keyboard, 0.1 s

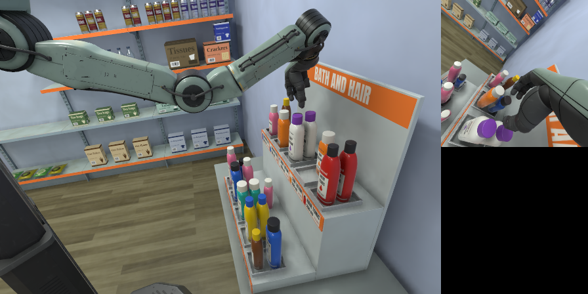R 237 293 781, 15 99 1, -3 0 100, 55, tips 20 19 148, 31 93 150, 8 93 150, -14 49 79. Base. Camera 748, -6 50 86, 99 12 0

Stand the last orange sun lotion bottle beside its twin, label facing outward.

> a6 f2 w8 q4 l1
